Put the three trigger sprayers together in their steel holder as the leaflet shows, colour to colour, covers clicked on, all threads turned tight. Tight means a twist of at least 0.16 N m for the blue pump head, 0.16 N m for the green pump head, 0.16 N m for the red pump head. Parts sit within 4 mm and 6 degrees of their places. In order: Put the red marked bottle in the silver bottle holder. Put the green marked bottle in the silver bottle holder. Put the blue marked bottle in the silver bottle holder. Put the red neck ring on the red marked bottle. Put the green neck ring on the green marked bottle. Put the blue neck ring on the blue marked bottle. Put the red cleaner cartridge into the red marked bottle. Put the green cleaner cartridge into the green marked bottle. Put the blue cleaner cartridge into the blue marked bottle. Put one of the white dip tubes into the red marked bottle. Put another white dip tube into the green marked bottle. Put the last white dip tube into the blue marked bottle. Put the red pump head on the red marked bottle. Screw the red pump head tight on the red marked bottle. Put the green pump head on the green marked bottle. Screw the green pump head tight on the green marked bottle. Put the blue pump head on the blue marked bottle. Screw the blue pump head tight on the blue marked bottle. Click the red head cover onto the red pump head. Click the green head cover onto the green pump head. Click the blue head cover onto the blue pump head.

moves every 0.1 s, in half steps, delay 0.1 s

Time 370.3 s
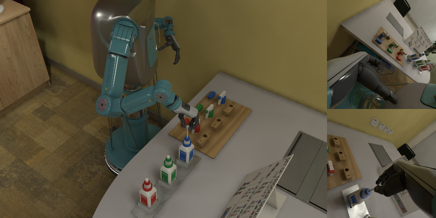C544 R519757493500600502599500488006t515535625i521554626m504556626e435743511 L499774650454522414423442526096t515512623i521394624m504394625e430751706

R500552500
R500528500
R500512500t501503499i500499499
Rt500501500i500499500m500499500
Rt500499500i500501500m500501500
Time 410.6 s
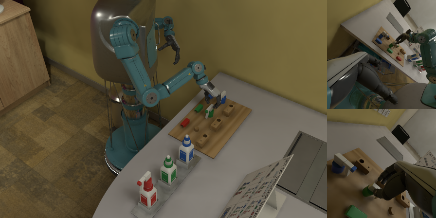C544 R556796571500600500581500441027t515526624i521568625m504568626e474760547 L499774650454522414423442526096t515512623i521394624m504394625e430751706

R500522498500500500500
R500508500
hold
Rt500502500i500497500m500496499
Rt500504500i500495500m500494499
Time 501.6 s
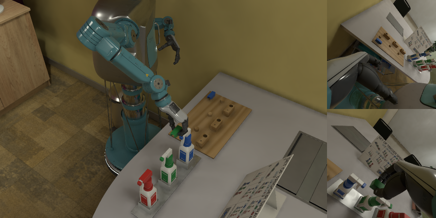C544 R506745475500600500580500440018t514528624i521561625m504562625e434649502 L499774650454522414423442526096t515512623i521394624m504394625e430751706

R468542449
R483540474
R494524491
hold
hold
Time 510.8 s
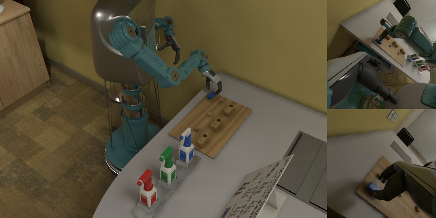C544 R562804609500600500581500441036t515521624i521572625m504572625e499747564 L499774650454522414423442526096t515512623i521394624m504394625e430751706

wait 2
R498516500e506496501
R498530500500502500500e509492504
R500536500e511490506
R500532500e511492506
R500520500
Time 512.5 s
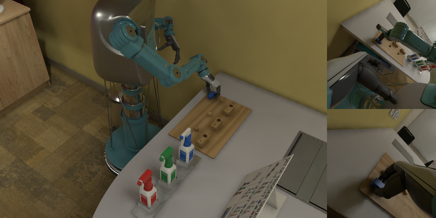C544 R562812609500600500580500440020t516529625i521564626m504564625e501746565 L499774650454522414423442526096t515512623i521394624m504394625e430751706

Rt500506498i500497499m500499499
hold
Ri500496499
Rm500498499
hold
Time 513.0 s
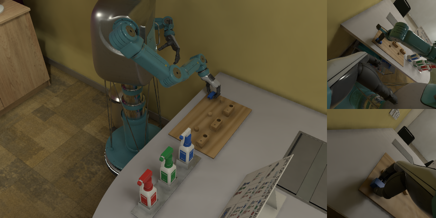C544 R562812609500600500580500440018t515530624i521563626m504564625e501746565 L499774650454522414423442526096t515512623i521394624m504394625e430751706

hold
R500488500
R498474498e515486485
R496454487e521478466
R489440471e517482448
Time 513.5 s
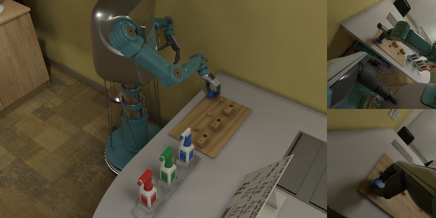C544 R562810609500600500580500440018t515530624i521563625m504563625e502745564 L499774650454522414423442526096t515512623i521394624m504394625e430751706

R480436447e505488425
R472438425e494490409
R469446412e483488403
R468452406e477484403
R466454405e472480405
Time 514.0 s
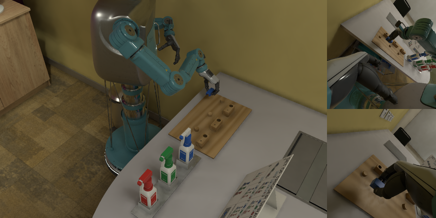C544 R556794594501600500580499440018t515530624i521563625m504563625e502741543 L499774650454522414423442526096t515512623i521394624m504394625e430751706

R464454405500502502500e468476408
R466456403e461472410
R466456403e454466413
R466456405e450462416
R466456405e447456420
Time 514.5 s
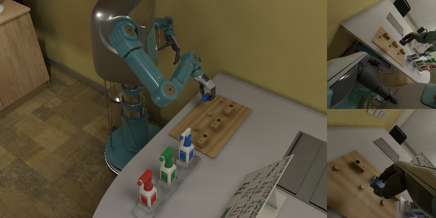C544 R547782569500600500580500440018t515530624i521563625m504563625e493734518 L499774650454522414423442526096t515512623i521394624m504394625e430751706

R466456405e440450423
R466454405e435444430
R466456407e428438434
R466456407500502500500e420438441
R466456405
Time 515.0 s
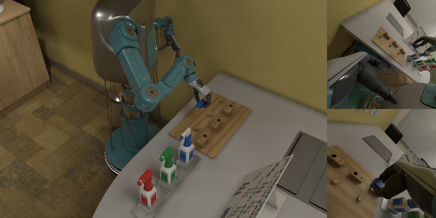C544 R538770543500600500580500440018t515530624i521563625m504563625e475720498 L499774650454522414423442526096t515512623i521394624m504394625e430751706

R466456405
R466454405
R466456405
R464456405
R464456405500502500500
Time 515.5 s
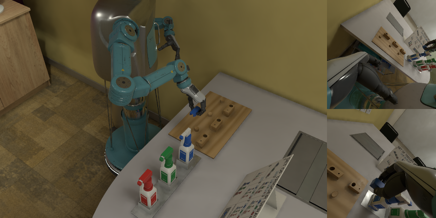C544 R529758518500600500579500439018t515530624i521563625m504563625e452699488 L499774650454522414423442526096t515512623i521394624m504394625e430751706

R466460405
R468472408
R472498425
R482524449
R493524476
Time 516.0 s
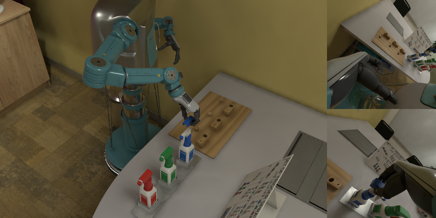C544 R520750495500600500579500438018t515530624i521563625m504563625e432680490 L499774650454522414423442526096t515512623i521394624m504394625e430751706

R497514493
hold
R500502500
hold
hold
hold
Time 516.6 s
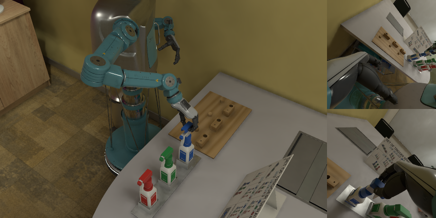C544 R519754492500600500579500438018t515530624i521563625m504563625e432680490 L499774650454522414423442526096t515512623i521394624m504394625e430751706

R500506500
R500512500
R500512500
R500510500498500500500
R500512500
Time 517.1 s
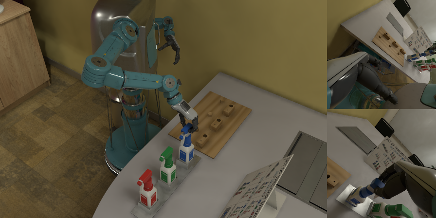C544 R519756491500600500579500438018t515530624i521563625m504563625e433681490 L499774650454522414423442526096t515512623i521394624m504394625e430751706

R500514502
R500510500
hold
hold
hold
Rt501505499m500498500
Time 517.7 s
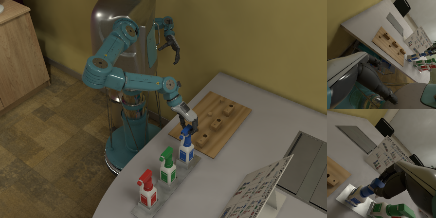C544 R519758492501600499579499438018t515530624i521563625m504563625e433681489 L499774650454522414423442526096t515512623i521394624m504394625e430751706

hold
hold
R500512500t502512497i500492498m500496499
R500524500t503522493i499486495m500493497
R500528500t503529489i499481493m500490496
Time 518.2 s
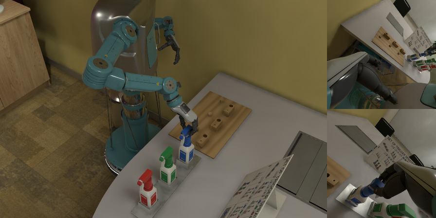C544 R519760492500600499579499438017t516530624i521562625m504563625e434682489 L499774650454522414423442526096t515512623i521394624m504394625e430751706

R500524500t503529488i499481492
R498526502i499481492
R498532500
R498532500t503528488i500481493
R496528499
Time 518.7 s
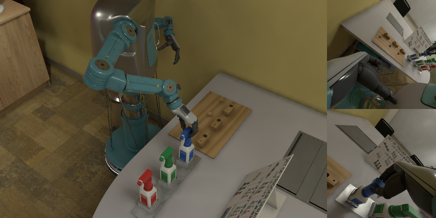C544 R519762492502600499579498439015t516531624i520561625m504562624e435683489 L498774650454522414423442527096t515512623i521394624m504394625e430751706

R496514499
R498500500
R500496500
R500496500
R500496502
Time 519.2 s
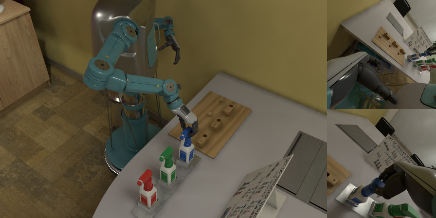C544 R519761491501600499579499438016t516531624i522561625m504562625e435683489 L499774649454522414423442526096t515512623i521394624m504394625e430751706

R500496500
hold
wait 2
R500500500500498500500
R500502500500496500500t502522492i498486495m501493497
R500502500500496500500t500508498i499495499m500497499
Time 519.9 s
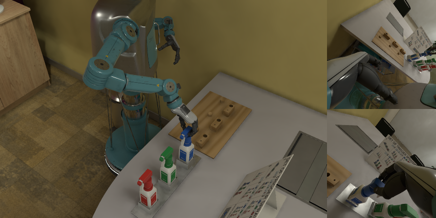C544 R519761492501600499579499439016t516531624i522561625m504562625e434682489 L499774650454522414423442526096t515512623i521394624m504394625e430751706

Rt500499500i501500500m500501500
Rt500499500i501501500
Rt500499500i500502500m500502500
Rt500499500i500502500m500502500
Rt500495500i500506500m500506500
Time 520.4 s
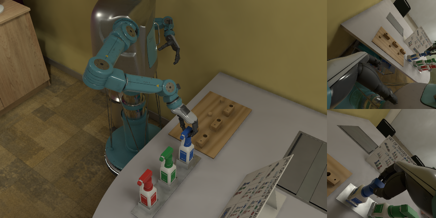C544 R519761492501600499580499440021t516528624i522564626m504564625e434682489 L499774650454522414423442526096t515512623i521394624m504394625e430751706

Rt500495500i500506500m500506500
Rt499496500i499504500
Ri499502500
hold
hold
R500486500t500498500i500503500m500503500
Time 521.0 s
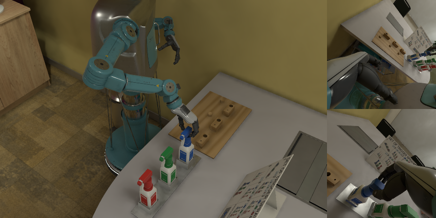C544 R519761492501600499580499440032t515523624i521570626m504570625e434682489 L499774650454522414423442526096t515512623i521394624m504394625e430751706

R500468500t500492500i500508500m500508500
R500440500t500487500i500513500m500513500e480484506
R500418502t500483500i500516500m500516500e474480509
R498408500t500482500i500517500m500517500
R500412500t500482500i500517500m500517500
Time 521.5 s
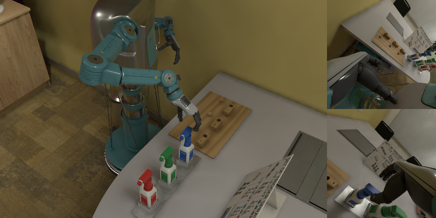C544 R519747492501600499580499440064t515508624i521587626m504587625e430679491 L499774650454522414423442526096t515512623i521394624m504394625e430751706

R500432500t500483499i500516499m500517500
R500456500
R500478500
hold
hold
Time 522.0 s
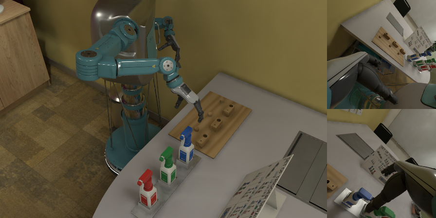C544 R519734492501600499580499440096t515488623i522604625m504606626e427675492 L499774650454522414423442526096t515512623i521394624m504394625e430751706

hold
hold
hold
R502502500
hold
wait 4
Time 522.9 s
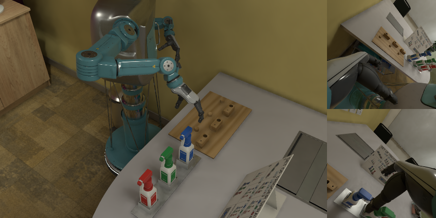C544 R519734492501600499580499440096t515488623i521604625m504606626e427676492 L499774650454522414423442526096t515512623i521394624m504394625e430751706

hold
hold
hold
hold
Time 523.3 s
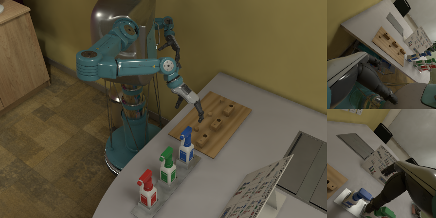C544 R519734492501600499580499440096t515488623i521604625m504606626e427676492 L499774650454522414423442526096t515512623i521394624m504394625e430751706

hold
hold
hold
hold
hold
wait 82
done
